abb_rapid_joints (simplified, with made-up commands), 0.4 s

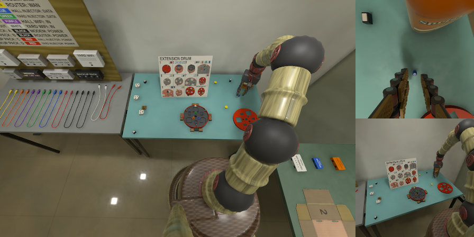R joints 27 31 28 75 0 45 -1, 617 -300 49, 0 -1 -100, -43 -90 1, 24. Torso joints 76. Base. Camera 41 183 860, 45 -3 -89, -8 -100 0
MoveAbsJ [27.0,31.3,27.8,75.4,-0.5,45.1,-1.2], v10, fine, tool0;
g_MoveTo 23.6;
Set_torso [76.5];
Set_base [0.0,0.0,0.0];

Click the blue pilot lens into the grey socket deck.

MoveAbsJ [27.0,32.1,28.3,75.3,-0.5,43.9,-1.2], v40, fine, tool0;
